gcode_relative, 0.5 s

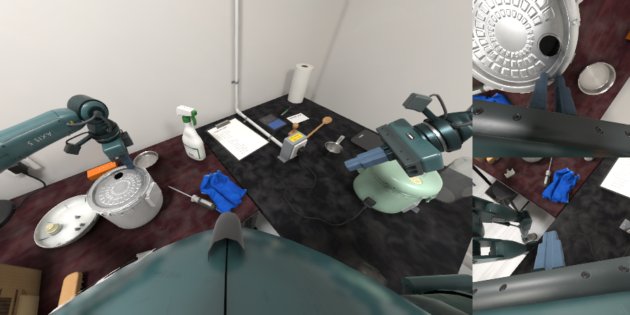R 336 -287 295, 11 70 -71, 99 -17 -1, 0. L 479 351 165, 0 1 -100, 84 54 1, 12. Base. Head -2 47. Camera 109 -3 581, 68 -3 -74, -4 -100 0

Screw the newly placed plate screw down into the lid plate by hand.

T1 G91 G1 X0.0 Y0.0 Z0.0 A0.0 B0.0 C0.0 S3.1
T2 G91 G1 X-0.4 Y0.2 Z-0.2 A0.0 B-0.1 C9.7 S12.4
